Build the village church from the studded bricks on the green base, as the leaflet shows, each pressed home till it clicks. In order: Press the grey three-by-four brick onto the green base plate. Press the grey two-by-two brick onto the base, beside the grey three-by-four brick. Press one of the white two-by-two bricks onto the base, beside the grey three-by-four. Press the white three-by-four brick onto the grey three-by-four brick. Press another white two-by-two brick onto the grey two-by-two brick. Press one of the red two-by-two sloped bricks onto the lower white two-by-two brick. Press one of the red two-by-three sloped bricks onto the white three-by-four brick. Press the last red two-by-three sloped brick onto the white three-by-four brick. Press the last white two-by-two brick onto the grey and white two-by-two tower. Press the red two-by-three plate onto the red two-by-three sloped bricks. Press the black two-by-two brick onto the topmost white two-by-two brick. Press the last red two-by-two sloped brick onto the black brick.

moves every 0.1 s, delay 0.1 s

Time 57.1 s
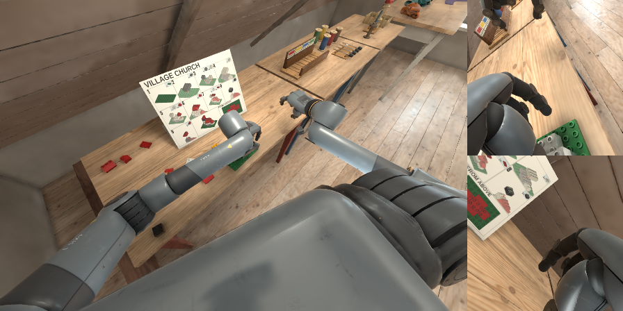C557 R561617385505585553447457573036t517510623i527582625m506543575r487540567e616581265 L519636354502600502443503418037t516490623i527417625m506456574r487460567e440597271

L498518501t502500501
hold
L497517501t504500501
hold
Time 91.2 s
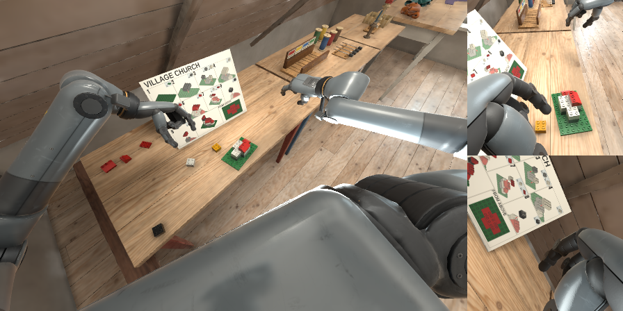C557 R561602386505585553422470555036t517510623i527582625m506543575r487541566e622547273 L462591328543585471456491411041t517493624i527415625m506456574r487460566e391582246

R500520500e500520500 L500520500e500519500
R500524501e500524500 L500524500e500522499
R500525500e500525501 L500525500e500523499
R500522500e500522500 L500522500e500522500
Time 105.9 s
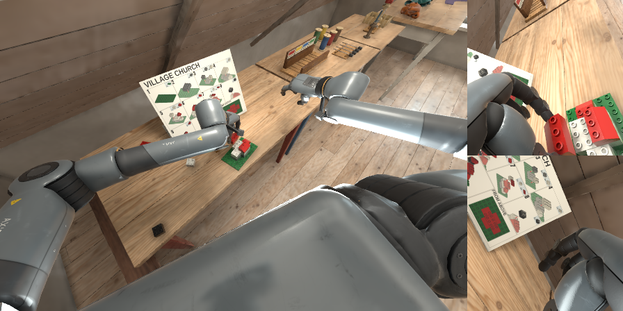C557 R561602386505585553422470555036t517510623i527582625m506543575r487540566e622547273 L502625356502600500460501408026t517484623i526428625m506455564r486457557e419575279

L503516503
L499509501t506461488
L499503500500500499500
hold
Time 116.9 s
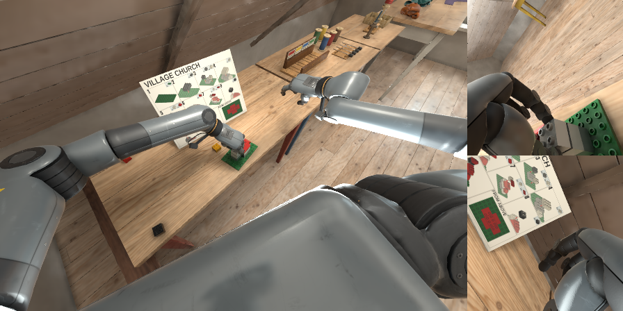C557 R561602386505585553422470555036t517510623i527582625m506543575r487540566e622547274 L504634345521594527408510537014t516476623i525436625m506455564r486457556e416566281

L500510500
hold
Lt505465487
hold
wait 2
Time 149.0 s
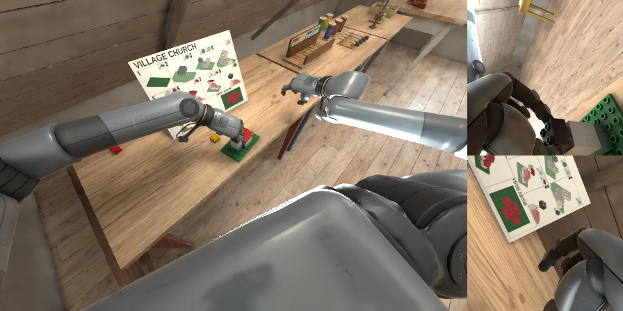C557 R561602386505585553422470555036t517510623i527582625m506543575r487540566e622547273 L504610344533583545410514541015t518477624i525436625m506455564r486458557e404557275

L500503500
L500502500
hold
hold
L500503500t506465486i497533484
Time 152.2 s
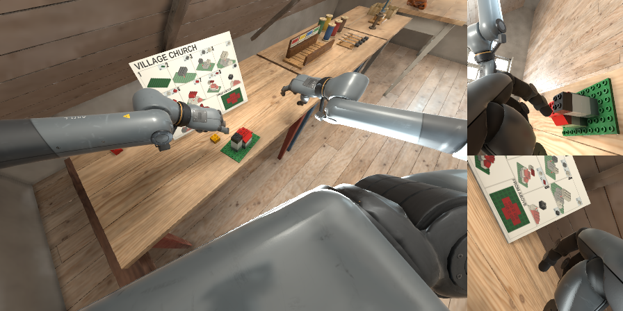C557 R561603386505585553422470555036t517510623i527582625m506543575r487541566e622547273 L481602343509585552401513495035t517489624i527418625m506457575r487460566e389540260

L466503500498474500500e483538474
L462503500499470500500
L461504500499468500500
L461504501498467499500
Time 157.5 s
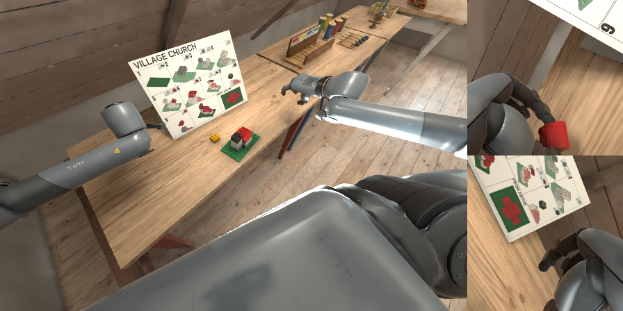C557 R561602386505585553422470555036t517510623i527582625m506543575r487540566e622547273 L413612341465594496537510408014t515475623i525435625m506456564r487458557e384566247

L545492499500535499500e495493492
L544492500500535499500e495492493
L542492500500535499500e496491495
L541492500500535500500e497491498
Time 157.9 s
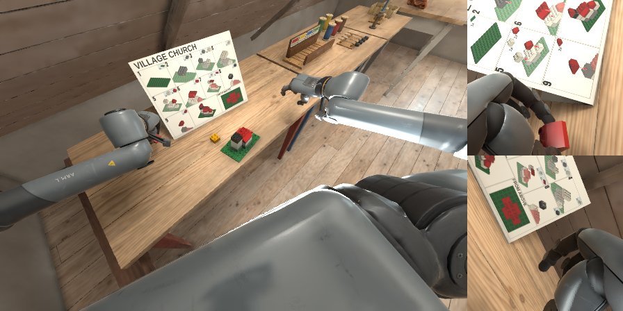C557 R561602386505585553422470555036t517510623i527582625m506543575r487541566e622547273 L432608342468594514485510402014t515475623i525435625m506456564r487458557e382562244

L541492499500535499500t507475492m500499499r500499499e498490500
L540492500500535499500e499489503
L540492501500535499500e500485507
L540493501500535499500e503482513
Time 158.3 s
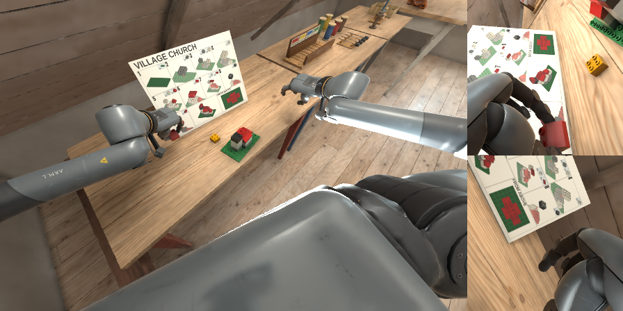C557 R561602386505585553422470555036t517510623i527582625m506543575r487540566e622547273 L451605342480594529437510423014t516476623i525435625m506455563r486457556e382557246

L541492501500535499500e506479518
L542492501499535499500e510474524
L543491502499535499500e515475530
L545491503500535500500e520484534
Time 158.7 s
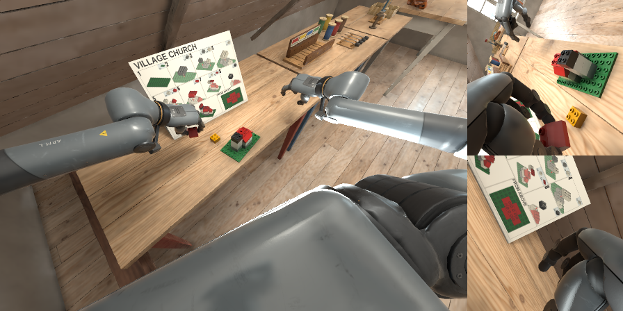C557 R561602386505585553422470555036t517510623i527582625m506543575r487540566e622547273 L470601343497594535407510465014t516476623i525435625m506455563r486457556e386547256

L548491503500535500500
L552492502500535499500
L553494502499533499500
L546503501500528499500
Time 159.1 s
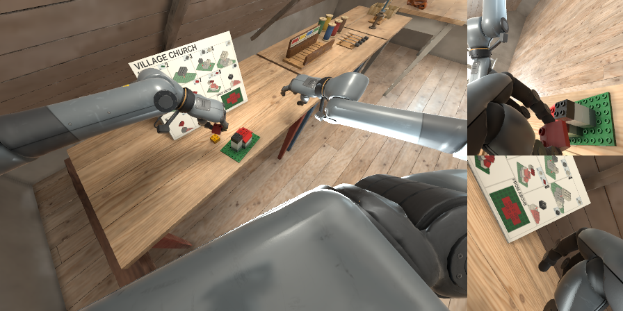C557 R561603386505585553422470555036t517510623i527582625m506543575r487540566e622547273 L493598344515594531402510516014t516476623i525435625m506455563r486457556e400550273

L535512501500521499500
L519515500500512500500
L505513500500505500500
L499508500
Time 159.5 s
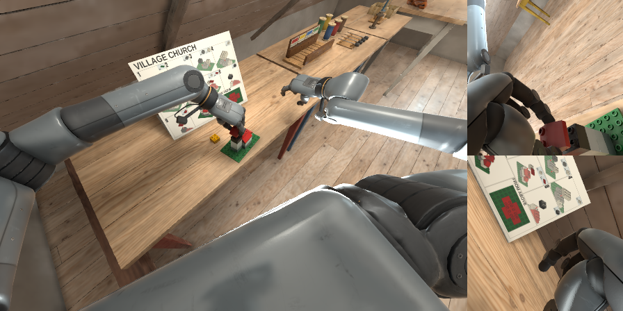C557 R561603386505585553422470555036t517510623i527582625m506543575r487540566e622547273 L503604344522594527408511537014t516476623i525435625m506455563r486457556e410556279

L499503500
Lt507474492i498526489
hold
hold
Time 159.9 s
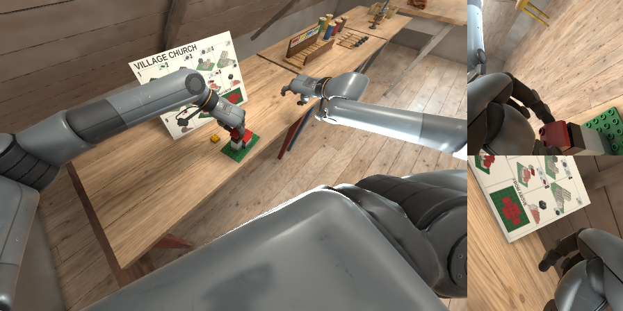C557 R561603386505585553422470555036t517510623i527582625m506543575r487541566e622547273 L503605344522594527408511537015t518476623i525435625m506455563r486457556e410557279

L502501500501501500500
L504503500501502499500
L503503500
L501502500
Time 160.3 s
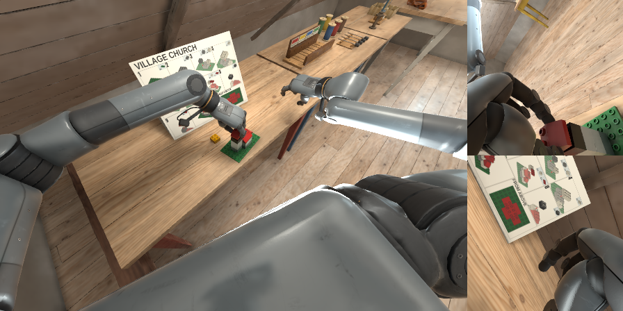C557 R561603386505585553422470555036t517510623i527582625m506543575r487540566e622547273 L504606344523593528408512538015t518476623i525435625m506455563r486457556e411558280

L500502499
L500503499
hold
hold
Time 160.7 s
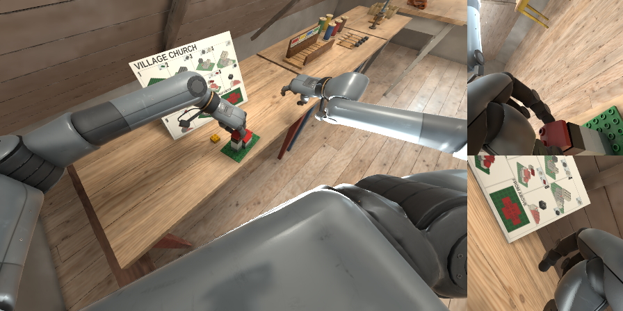C557 R561603386505585553422470555036t517510623i527582625m506543575r487541566e622547274 L504606344523593528408512538015t517476623i525435625m506455563r486457556e411558280

L500503500500502501500t506470490i498530487
L500505500501504502500t506465487i497535483
L500507500t506464486i497535482
L500509500
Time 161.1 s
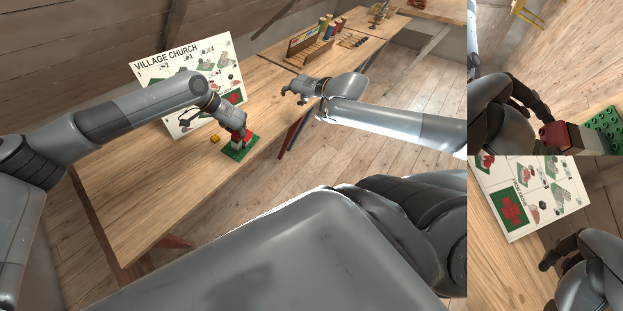C557 R561603386505585553422470555036t517510623i527582625m506543575r487540566e622547274 L504607344523593528410510542014t517476623i525436625m506455563r486457556e412558281

L500510501t507464486e501501501
L500509501
L500510501
hold
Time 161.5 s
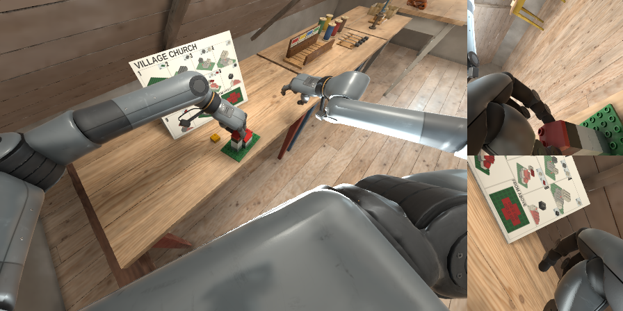C557 R561602386505585553422470555036t517510623i527582625m506543575r487541566e622547274 L504607345523593529409510541014t516476623i525436624m506455563r486457556e412557281

Lt505464486
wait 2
L500506501t503481495i499518493
L500503501t501500500i500501500
L500501501t500501500i500499500
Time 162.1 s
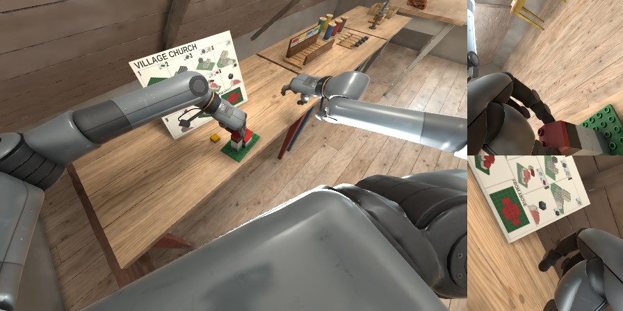C557 R561602386505585553422470555036t517510623i527582625m506543575r487541566e622547274 L504607344523593528409510541015t515477623i525435625m506455563r486457556e412557281

L500500501t500501500i500499500
L500498501t500501500i500499500
L500495500t500502500i500498500
L500487500t501507500i501491500m500501504r500502504
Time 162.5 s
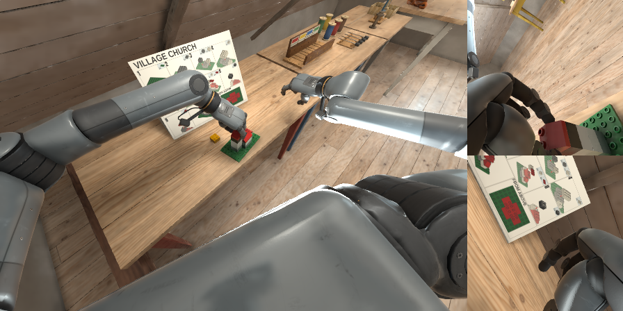C557 R561602386505585553422470555036t517510623i527582625m506543575r487541566e622547273 L504606344523593528410510542019t515479623i525433625m506455563r486457556e412557280

L497479499t501512500i501486500m500500506r500503506
L482475495501496501500t501515500i501483500m500500506r500502508e481484490
L466477490503492501500t501515500i502484500m500500506e467483479
L453486486505490500500m500501505r500500504e458489467
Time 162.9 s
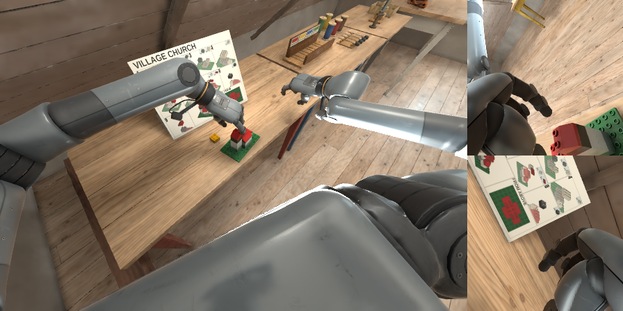C557 R561602386504585553422470555036t517510623i527582625m506543575r487540566e622547273 L496596342520593531407508536043t516494624i527414625m506455570r487460564e403551275

L446497484505488500500t500505500m500501504e455491458
L444504483505487501500t500501500r500500502
L444505483505486502500
L445505484505486502500m500500501
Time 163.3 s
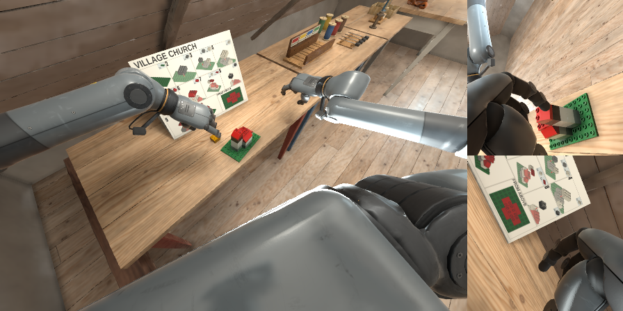C557 R561602386504585553422470555036t517510623i527582625m506543575r487540566e622546273 L472596335511590543402504518050t517499624i528409625m506456574r487460567e386548255

L445506484506486502500e475489446
L445506484505486502500
L447505484504488503500
L454504487503491502500
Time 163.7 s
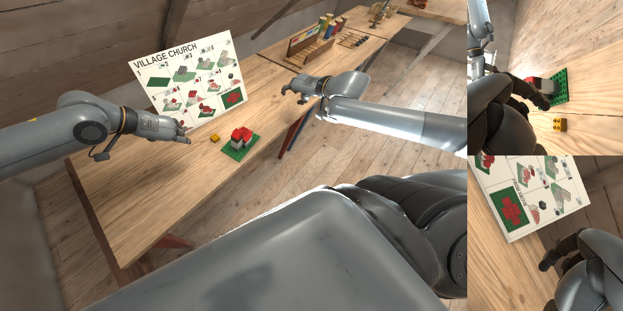C557 R561602386505585553422470555036t517510623i527582625m506543575r487541566e622546273 L447598328499586551400500497050t517499624i528409625m506456575r487460567e377543232

L464504490502493502500
L475503494502495501500
L484502496501497501500
L493501498
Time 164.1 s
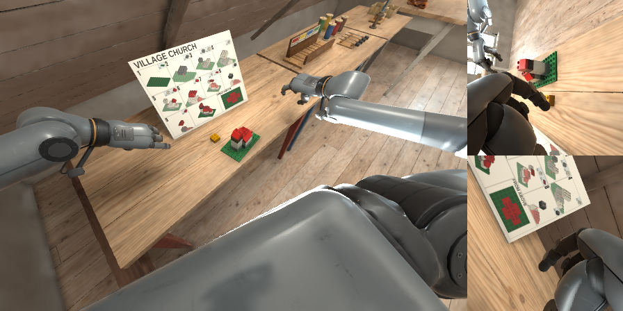C557 R561602386505585553422470555036t517510623i527582625m506543575r487541566e622546273 L435599325493584553401499489050t517499624i528409625m506456575r487460567e376541221

hold
hold
hold
hold
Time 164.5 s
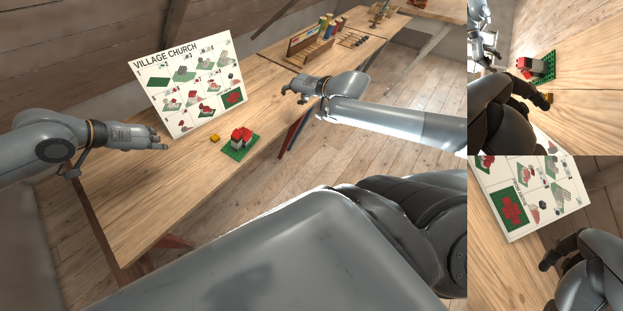C557 R561602386505585553422470555036t517510623i527582625m506543575r487541566e622546273 L435600325493585553401498489050t517499624i528409625m506456575r487460567e376541221

hold
hold
hold
hold
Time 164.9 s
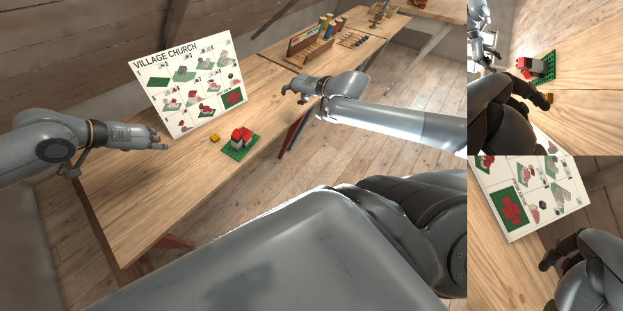C557 R561602386505585553422470555036t517510623i527582625m506543575r487540566e622546273 L435600325493585553401498489050t517499624i528409625m506456575r487460567e376541221

done
